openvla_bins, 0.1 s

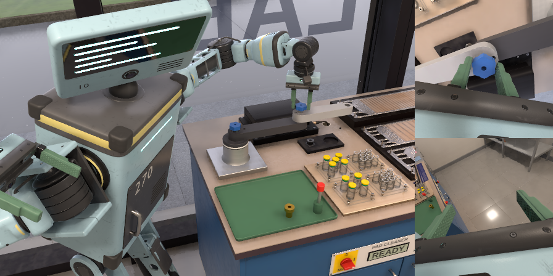R -253 87 668, 90 44 1, -23 49 -84, 110. L 332 -116 1426, 5 85 53, -95 -12 28, 41. Base. Camera 860, -5 -85 -52

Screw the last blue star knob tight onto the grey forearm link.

128 128 128 128 128 128 255 128 128 128 130 165 151 72 128 128 128
